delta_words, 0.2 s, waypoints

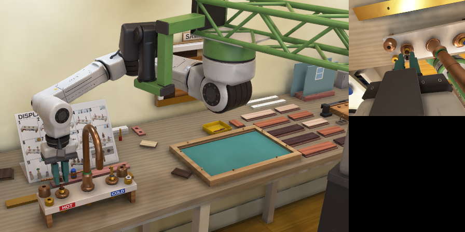R -324 743 1153, -1 100 0, 87 1 49, 17. Base. Camera 1670, 1 41 91, 100 -3 0

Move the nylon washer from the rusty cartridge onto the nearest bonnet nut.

R left 8 up 24 near 13 tipaway 0 close 4 B500500500
